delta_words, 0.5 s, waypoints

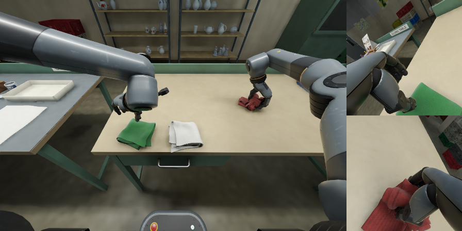R 462 411 518, -6 99 13, 80 13 -59, 27, tips 17 24 123, 25 66 124, 6 69 124, -15 69 121. L -173 332 343, -16 98 14, 75 22 -63, 54, tips 17 -12 123, 27 -82 125, 6 -82 125, -16 -82 121. Base. Head 0 45. Camera 1238, 0 71 71, 100 0 0

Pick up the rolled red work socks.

R right 0 tipleft 1 close 27t500508500i500490499m500490499r502487500 L right 0 close 1t500500500i500500500m500500500r500500500 B500500500
